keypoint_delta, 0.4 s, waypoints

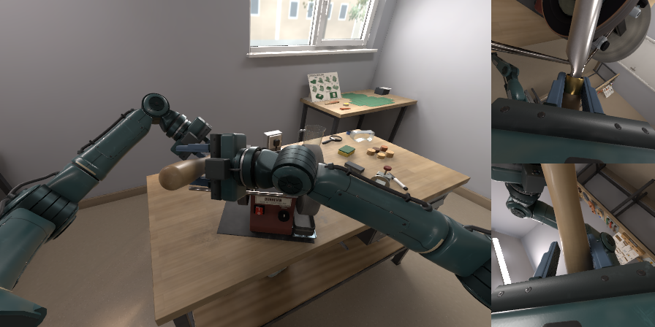R -117 211 330, -91 17 37, 0 90 -44, 46. L -71 298 482, 74 67 -8, 66 -69 30, 26. Base. Head 16 32. Camera 638, 0 54 84, 100 0 0

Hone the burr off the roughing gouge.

R500500500499537482499465518 L500499500483518492517482508
